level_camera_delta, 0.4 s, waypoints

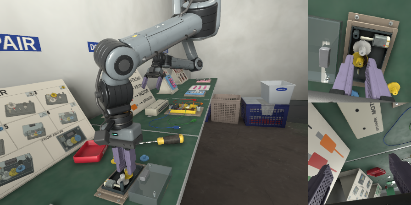R -35 160 993, -33 79 -52, 85 0 -53, 94. L -96 275 385, 1 100 0, -92 1 40, 23. Base. Camera 320, -2 25 97, 100 7 0

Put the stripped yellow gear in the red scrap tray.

R500499500 L500508500500499500500 B500500500
